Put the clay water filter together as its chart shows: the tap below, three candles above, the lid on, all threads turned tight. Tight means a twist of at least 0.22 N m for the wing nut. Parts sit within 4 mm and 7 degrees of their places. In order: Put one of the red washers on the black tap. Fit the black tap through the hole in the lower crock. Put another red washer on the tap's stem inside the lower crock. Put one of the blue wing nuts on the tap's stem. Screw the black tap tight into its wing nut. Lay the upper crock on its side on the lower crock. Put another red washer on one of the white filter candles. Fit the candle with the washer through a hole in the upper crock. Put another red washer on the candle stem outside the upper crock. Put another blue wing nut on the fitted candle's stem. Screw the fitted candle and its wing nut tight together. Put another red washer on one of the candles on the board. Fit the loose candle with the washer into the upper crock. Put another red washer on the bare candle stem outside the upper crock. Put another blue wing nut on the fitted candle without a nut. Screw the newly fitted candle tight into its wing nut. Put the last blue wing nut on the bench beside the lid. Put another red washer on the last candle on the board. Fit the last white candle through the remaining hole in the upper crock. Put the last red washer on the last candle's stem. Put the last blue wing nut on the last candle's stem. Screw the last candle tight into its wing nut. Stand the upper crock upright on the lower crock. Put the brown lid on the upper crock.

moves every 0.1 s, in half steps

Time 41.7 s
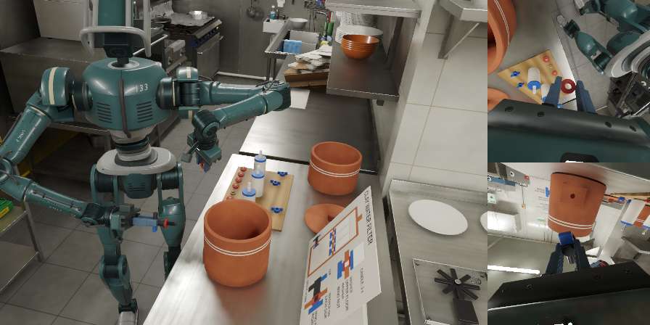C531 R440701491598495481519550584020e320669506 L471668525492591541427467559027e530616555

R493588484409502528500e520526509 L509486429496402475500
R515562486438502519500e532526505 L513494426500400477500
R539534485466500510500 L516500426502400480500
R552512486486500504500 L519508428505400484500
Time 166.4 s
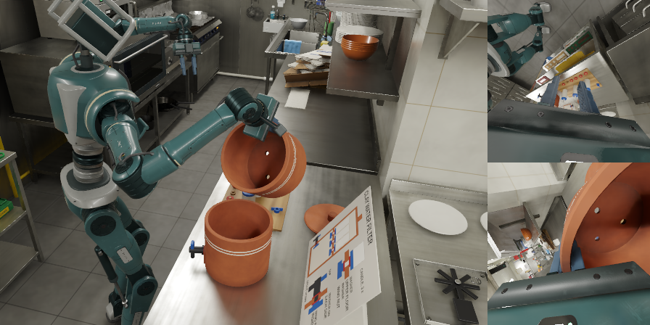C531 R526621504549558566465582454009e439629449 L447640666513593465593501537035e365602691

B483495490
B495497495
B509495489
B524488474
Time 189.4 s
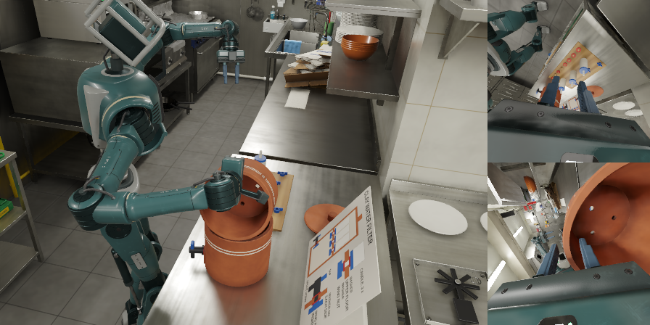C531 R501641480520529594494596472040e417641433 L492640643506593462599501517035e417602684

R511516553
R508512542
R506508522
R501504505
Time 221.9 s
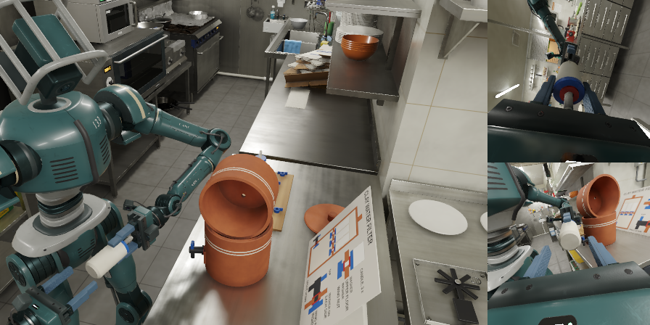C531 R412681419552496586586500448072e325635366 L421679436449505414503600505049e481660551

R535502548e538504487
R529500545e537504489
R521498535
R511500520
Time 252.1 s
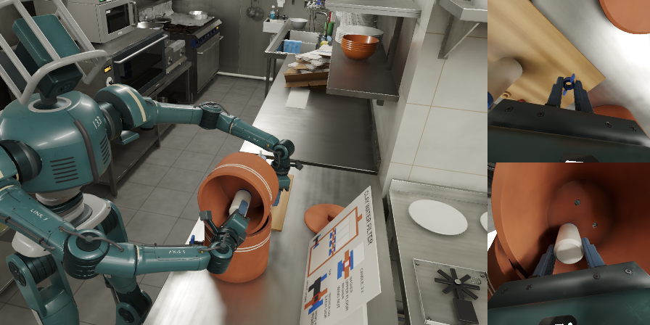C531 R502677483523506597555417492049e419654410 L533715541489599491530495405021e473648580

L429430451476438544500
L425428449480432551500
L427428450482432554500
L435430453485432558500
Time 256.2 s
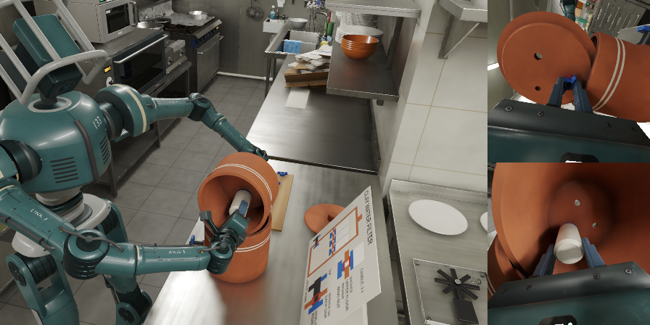C531 R502677483523506597555417492049e419654410 L506678508478493403493600494019e461646594

L497498489
L497498489
L496500491500502500500
L496500491
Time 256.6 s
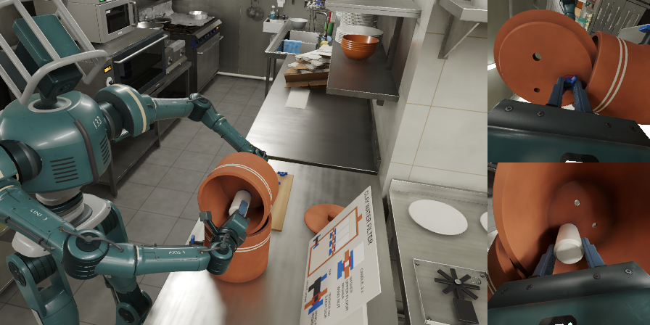C531 R502677482523506597555417492049e419654409 L506678506478493403493600495019e461646594

R500498500 L500500500500500500500
L499500502
hold
hold
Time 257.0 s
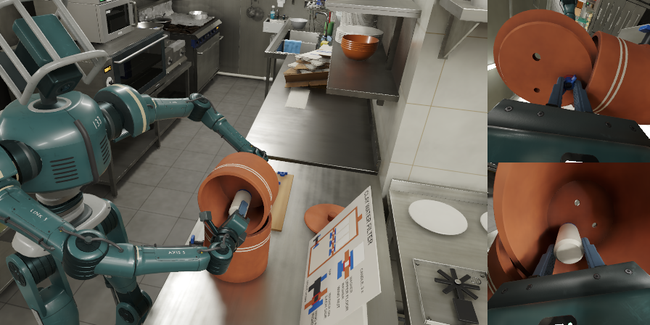C531 R502677482523506597555417492049e419654409 L506678506478493403493600495019e461646594

hold
hold
L499500497500502500500
L498500496
L498500496
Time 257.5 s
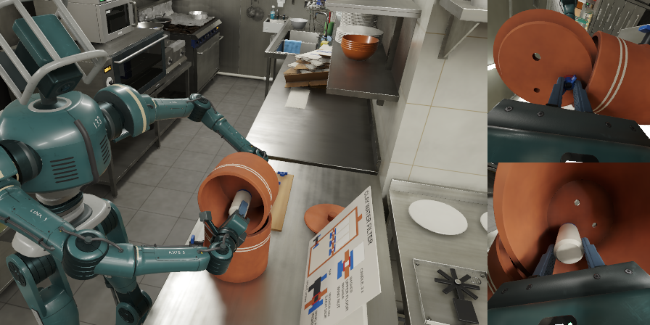C531 R502677482523506597555417492049e419654409 L506678506477493403493600495019e461646594

R499498502503500506500 L498500496499500495500
R499498502512502547500 L498500496495500476500
R499498502524504590500 L498500496490498457500
R500498500528506611500 L498500496486498445500
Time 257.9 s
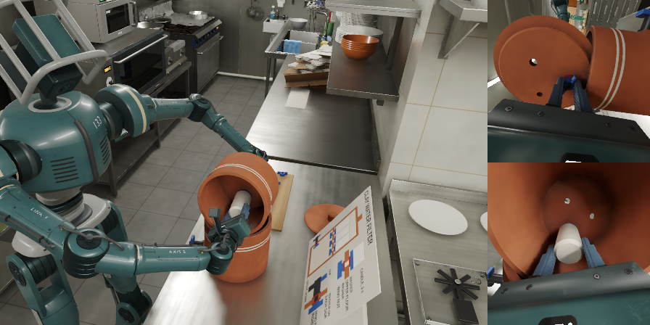C531 R502677482523506597585450483049e420653409 L506678506477494403515598490019e461646594

R502498501528506614500 L498500496485498443500
R502498501529506612500e507478504 L499500495485498443500
R500498500531508613500 L498500496487498444500
R500498500530508615500 L498500496485496443500
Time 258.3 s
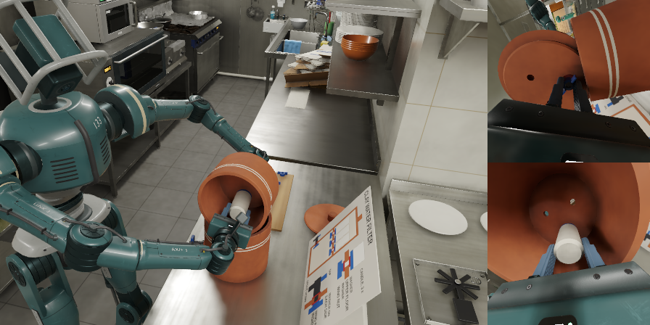C531 R502677482522506597591533477049e421649409 L506678506477494403553583482019e460648594

R500500500529508617500 L499500495485496443500
R502500501528506614500 L499500495485498443500
R503500499528506614500 L499498495487498444500
R500498500528506614500e508480507 L498500496487496444500
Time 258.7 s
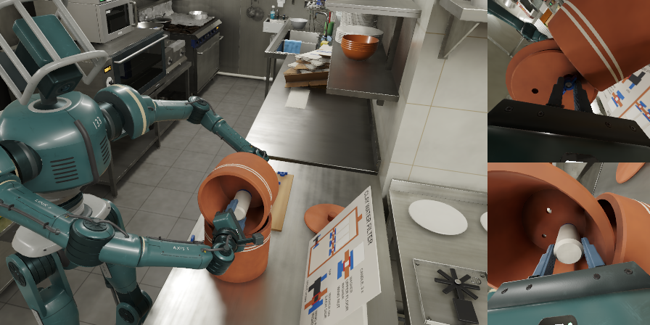C531 R502677482522506597533594487049e422646410 L506678506477494403582552477019e460649594

R500498500528506614500 L498500496485498443500
R500500500528508614500 L499500495485498443500
R501500498528506614500 L499500495485496443500
R500500500530506615500 L499500495485496443500
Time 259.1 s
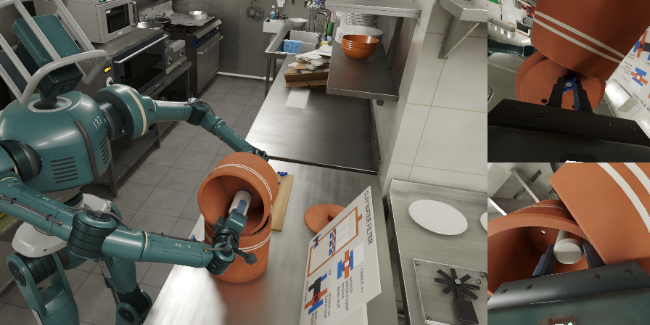C531 R502677482522506597451587506049e424643412 L507678506477493403597512477019e459650594

R500500500530508615500 L499500495487498444500
R501498498527508616500 L499500495487498444500
R501498498528506614500 L497500494485496443500
R501498498528506614500e499496502 L497500494485496443500
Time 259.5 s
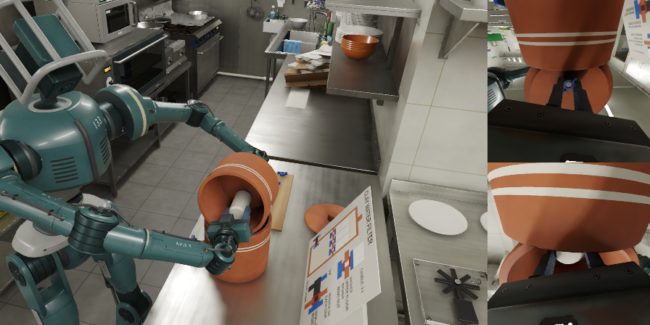C531 R502677483522505597404518521049e424641413 L507678506477493403593469480019e459652594

R501498498528508614500 L497500494487496444500
R501498498528508614500e496500495 L497500494487496444500
R501498498530508615500 L498500496486496441500
R502498497530508615500e496504495 L498500496486498441500
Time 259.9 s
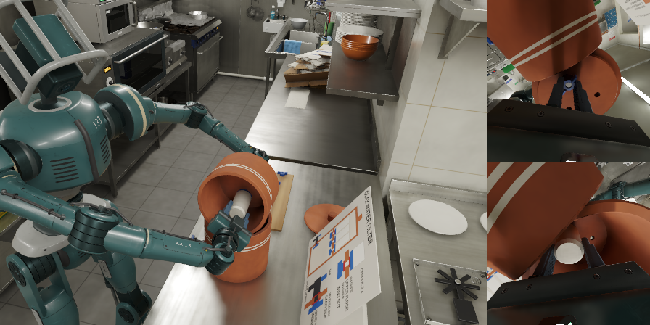C531 R501677483522505597425437520049e424640413 L507678506477494403573433487019e458654594

R502498497528508614500 L498500499487498444500
R502498497527508616500e497502494 L499500502487496444500
R502500497527508616500 L498500503487496444500
R502500497527510616500 L499500502487496444500
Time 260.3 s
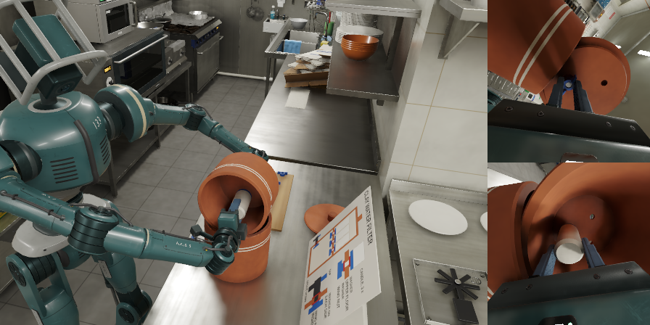C531 R501677483522505597501400505049e424641413 L507678507477493403539408497019e457656594

R503500495524508606500 L501500503487498446500
R503500495514506566500 L501500503492498465500
R503500495506504525500
hold
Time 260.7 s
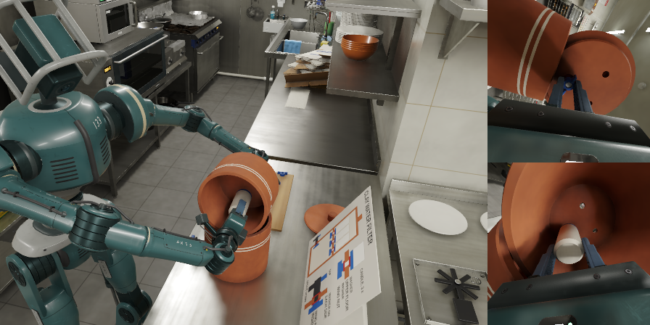C531 R501677483522505597541409495049e425639413 L507678507477493403520402502019e456658593

hold
R500500500501500498500
hold
hold
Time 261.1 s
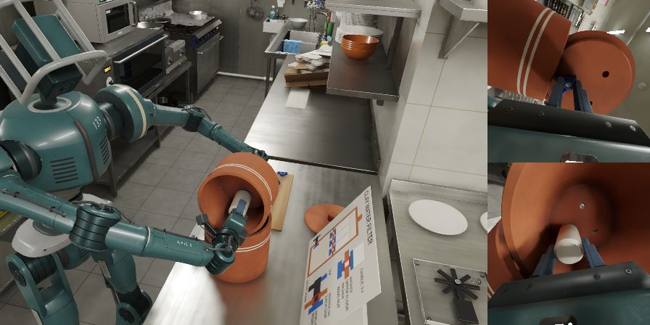C531 R501677483522505598540409496049e425640414 L507678507477494403520402502019e456658593

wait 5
R500500500502500501510
R500500500500500500500
hold
hold
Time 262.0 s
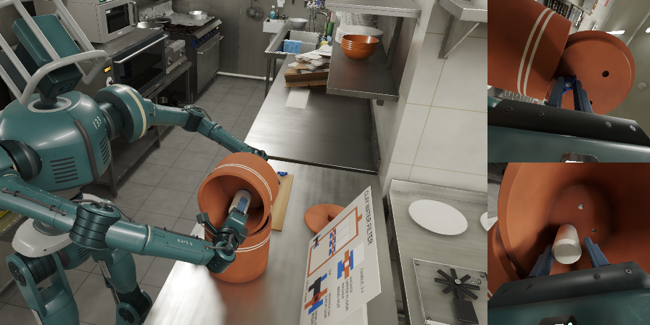C531 R502676483522505597540408496058e425639414 L507678507478493403520402502019e456657593

hold
R498508499493502473500
R499508497482500427500
R503508495477496396500
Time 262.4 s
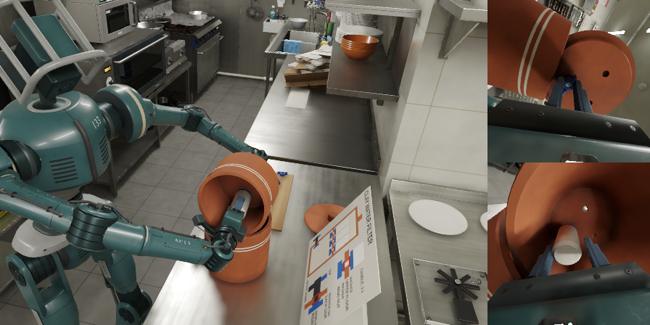C531 R501676483523506597517402502058e424639412 L507678507478494403520402502019e456657593

R503508495475494388500
R501506498474492385500
R503508499474492385500e498520503
R503506499476492386500
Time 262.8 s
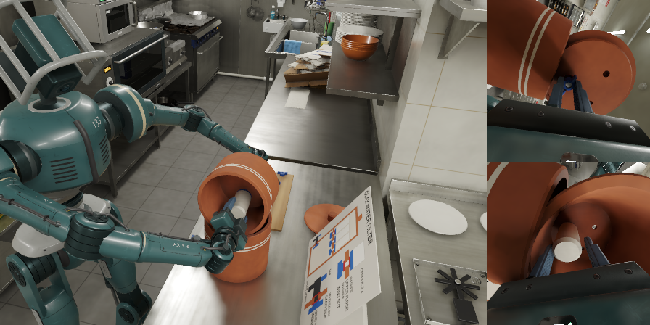C531 R502677482523506597440422519058e423642410 L507678507477494403520402501019e456657594

R502504501474494385500
R500502500475494388500
R499500502475492388500
R500498500473492387500
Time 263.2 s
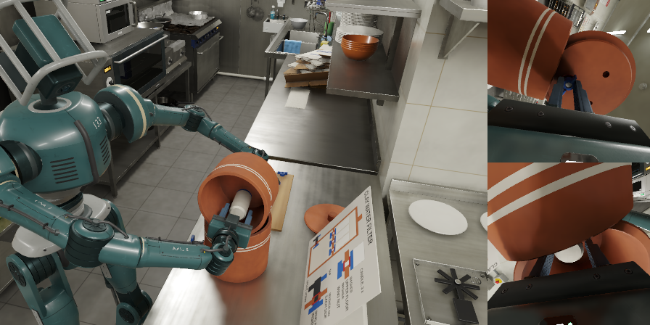C531 R502677482523505597403496523059e422647410 L507678507477494403520402501019e456657594

R500500500473494387500
R500500500474494390500e494508499 L500498500
R500500500474494390500
R500498500473494387500
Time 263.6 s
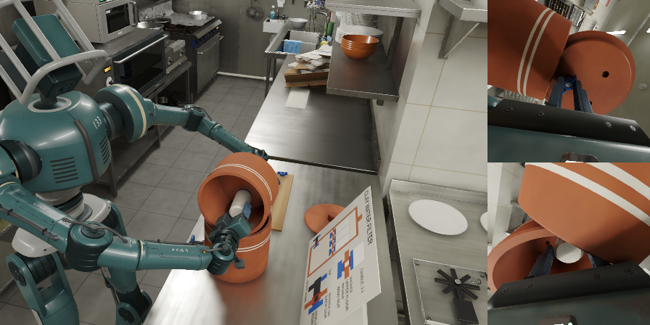C531 R502677482522505597425564514059e421650410 L507678507477494403520402501019e456657594

R500500500473494387500
R501504498473494387500
R504508498475494388500
R501506498475494388500
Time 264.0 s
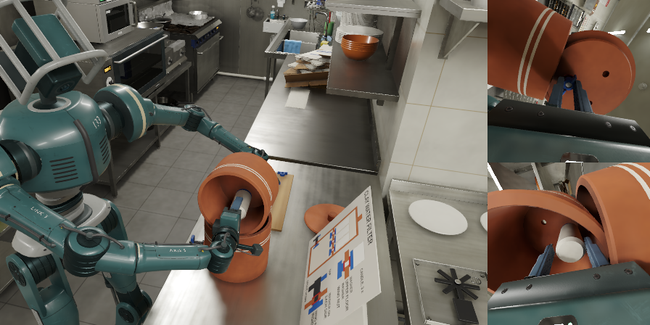C531 R502676482522506597497600494058e420653410 L507678507477494403520402501019e456657593

R501506498473494387500e495514501
R503506499476492386500
R502502501476492386500
R500500500475494388500
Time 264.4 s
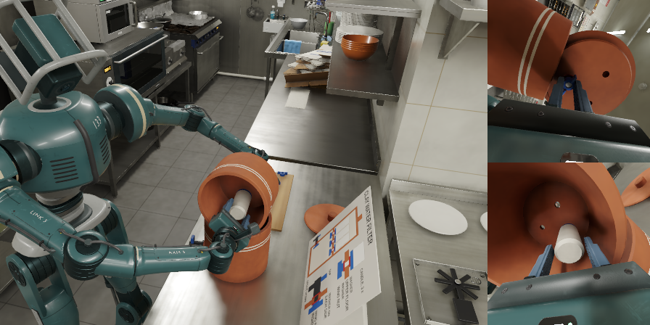C531 R502677482523506597578559478059e419656410 L507678507477494403520402501019e456657593

R498498499475494388500
R497498501473492387500
R499500502473492387500e497510505
R499500502475494388500
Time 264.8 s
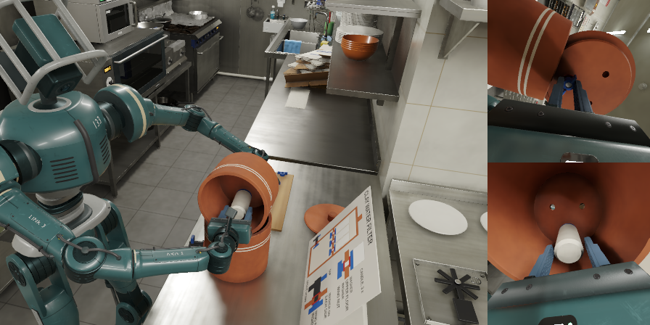C531 R502677482523506597595478479059e418660411 L507678507477494403520402501019e456657594

R499500502475494388500
R500500500473494387500
R500500500472494389500
R500500500481496417500
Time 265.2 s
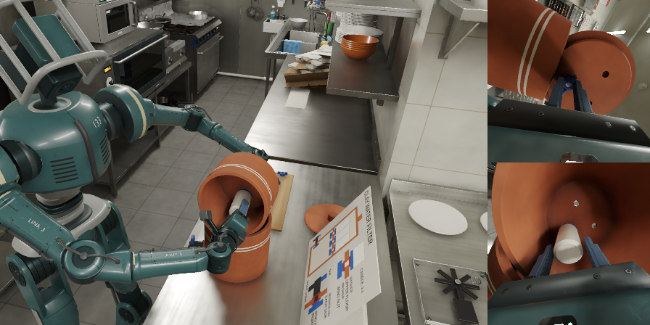C531 R502677483523506597548412494058e416663412 L507678507477494403520402501019e456657594

R501504498492498463460
R502506497498500492460
R501502498500500500460
R500498500500500500490
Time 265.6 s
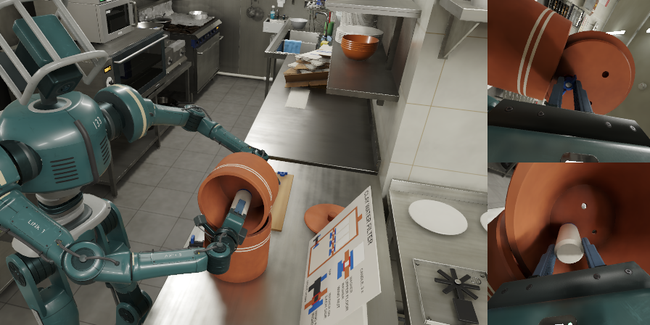C531 R502677482523506597533405498049e416664413 L507678507478494403520402502019e456657594

R501498498500500500490
R501500498507502527490
R500500500518504573500
R500500500524506602500e505482491
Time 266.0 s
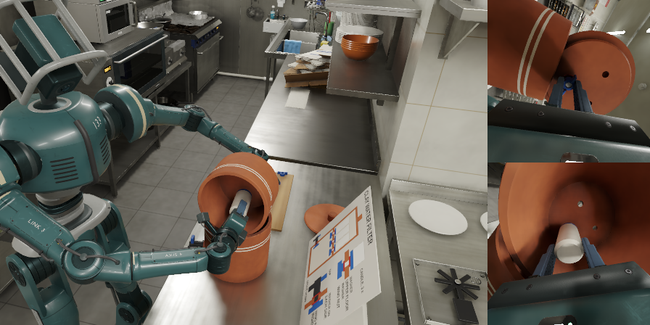C531 R502677482523506597554416493049e416663413 L507678507478494403520402501019e456657594

R500498500527506608500
R500498500527506608500
R500498500527508608500
R501498498528508611500
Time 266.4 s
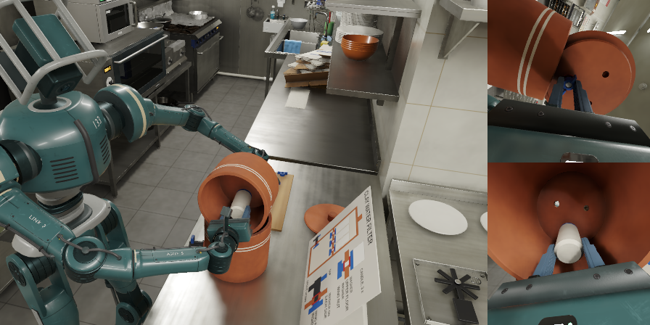C531 R502677482522507597596484479049e418660411 L507678507477494403520402501019e456657593

R503498499528508611500
R503498499527508608500e506482494
R503498499527508608500 L500500500
R501500498526508610500
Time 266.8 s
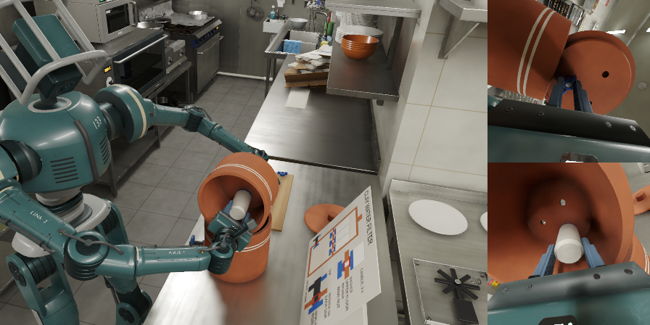C531 R502677482522506597575562479049e419656411 L507678507477494403520402502019e456657593

R500500500526508610500
R500500500526508610500
R501500498526508610500 L500500500
R503500499526508610500
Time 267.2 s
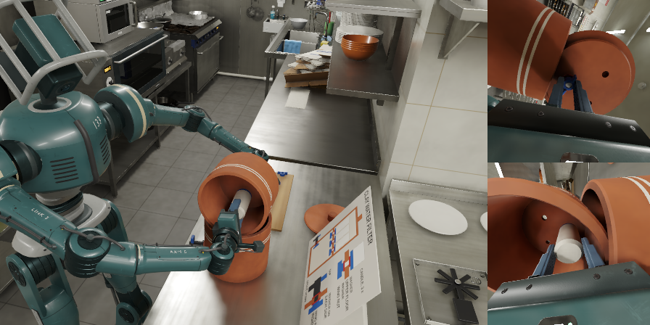C531 R502677482522506597504600493049e420653410 L507678507477493403520402502019e456658593

R503500499526508610500e505480499
R500500500526508610500
R500500500526508610500
R501500498526508610500
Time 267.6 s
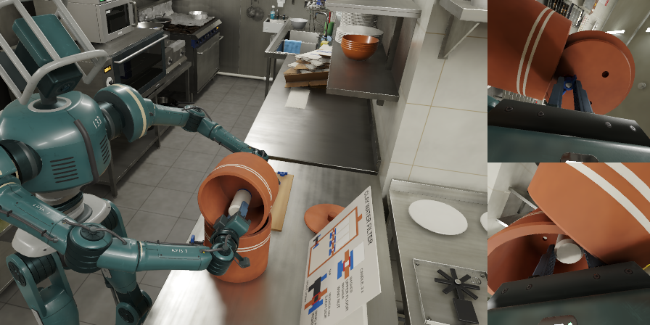C531 R502677482522505597430571512049e421650410 L507678507477493403520402502019e456658593

R501500498526508610500
R503498499526508610500 L498500499
R503498499524508609500
R503498499524508609500e509478501
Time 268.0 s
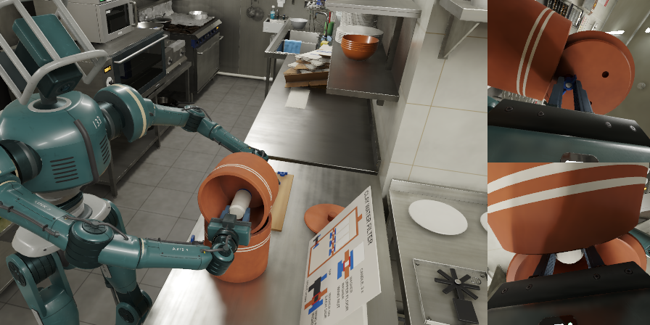C531 R501677482522505597403495522049e422647410 L507678507478493403520402502019e456658593

R503500499526508610500
R503500499526508610500
R503498499525508612500
R503500499523508611500
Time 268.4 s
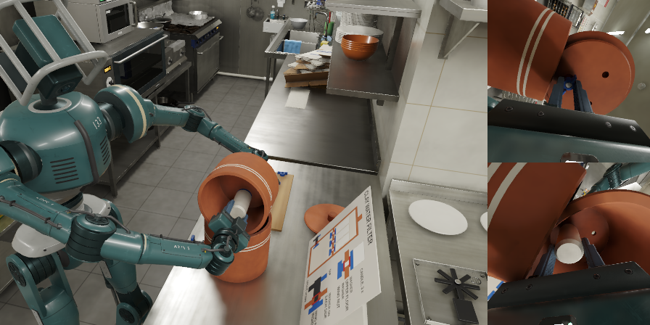C531 R501677483522505597440422518049e423643411 L507678507478493403520402502019e456658594

R504500498524508609500
R504500498526508610500e503482506
R501502498526508610500
R502500497517506582500
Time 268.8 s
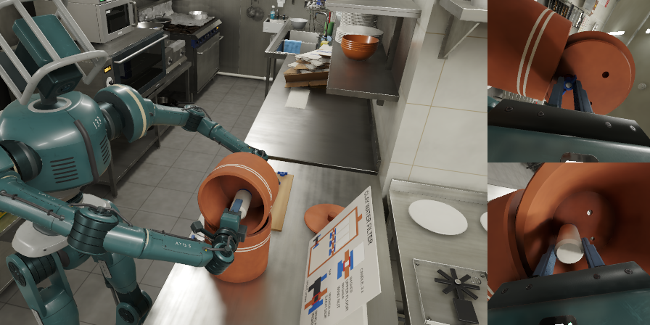C531 R501677483522505597506400504049e424640412 L507678507478494403520402502019e456657594

R502502497509504540500
hold
hold
R500500500500500500500 L498500499
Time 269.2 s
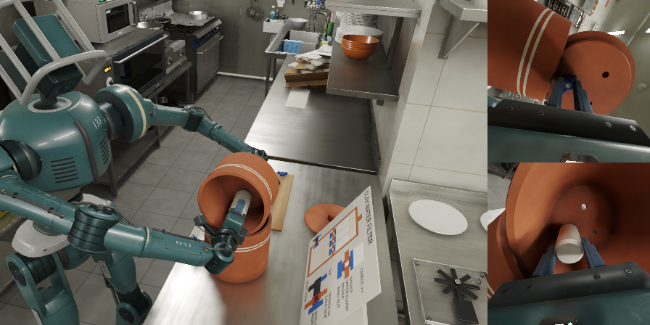C531 R501677483522505597532405498049e424640413 L507678507478494403520402502019e456657594

hold
hold
hold
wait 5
R500500500500500500510
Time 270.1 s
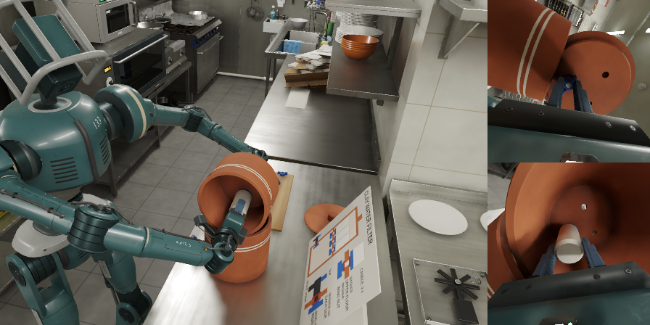C531 R501677483523506597533405498049e424639412 L507678507478494403520402502019e456657593

hold
hold
hold
R497506501497500485500
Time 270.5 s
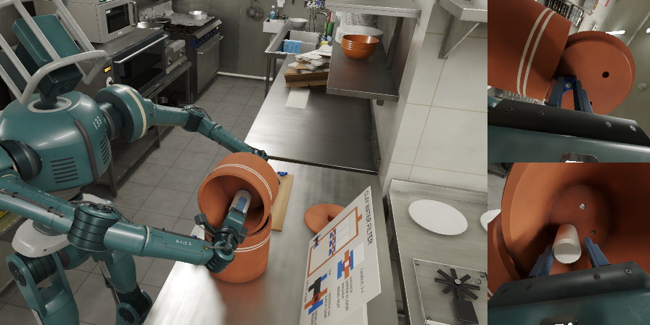C531 R502676483523506597532405498058e425639412 L507678507477494403520402502019e456657593

R498508499488498445500
R501510498478494406500
R501510498474492390500
R501508498473492387500
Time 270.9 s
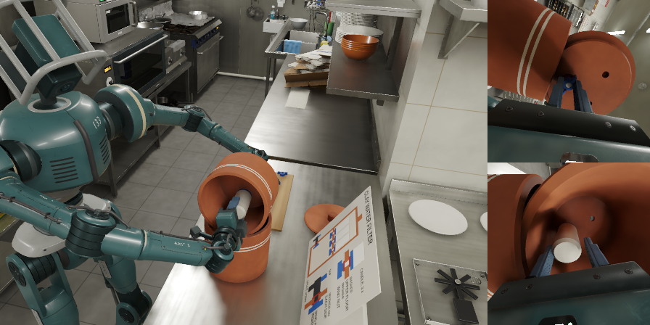C531 R502676483523506597469406513057e424641411 L507678507478494403520402502019e456657593

R501508498474494385500
R501508498474492385500e495516501
R498504499473492387500
R500502500475492388500
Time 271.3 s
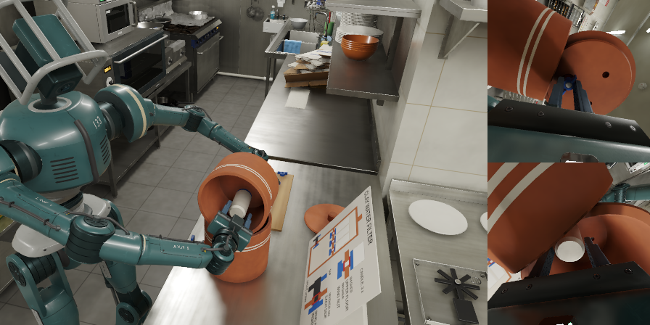C531 R502677482523506597414454523059e423644410 L507678507477494403520402502019e456657593

R499500502475494388500
R499500502474494390500
R498500499474494390500
R500500500474494390500
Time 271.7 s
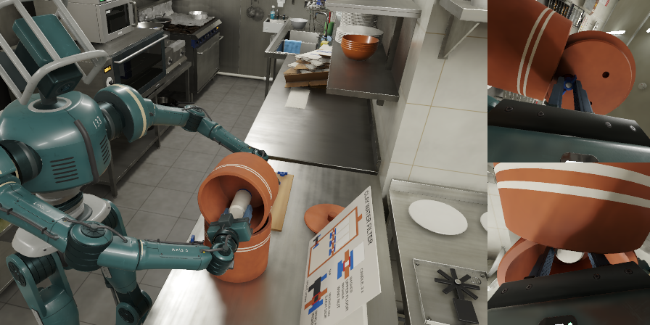C531 R502677482523505597412545518059e421649410 L507678507477494403520402502019e456657593

R500500500474494390500
R500498500474494390500e498508499
R500500500474494390500
R501504498474494390500
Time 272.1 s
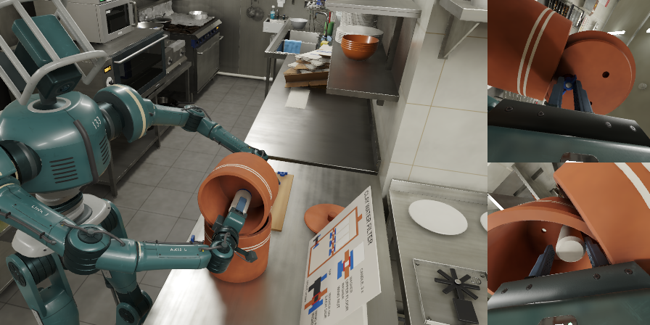C531 R502676483522506597464593503058e421651410 L507678507478494403520402501019e456658593

R502508497474494390500
R502506497474494390500
R501504498475494388500
R501506498475492388500
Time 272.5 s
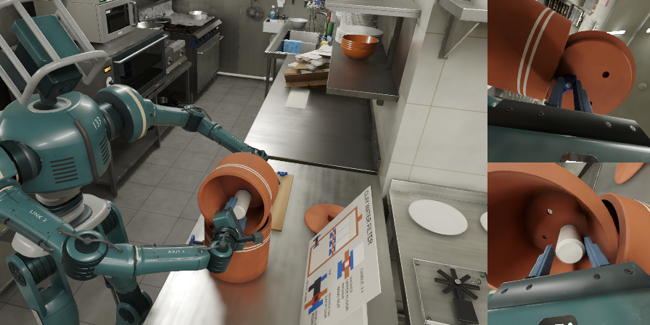C531 R502677482523507597551584482058e419655409 L507678507477494403520402502019e456658593

R500504500475492388500
R500500500476492391500e496512507
R499498502477492389500
R499498502475494388500
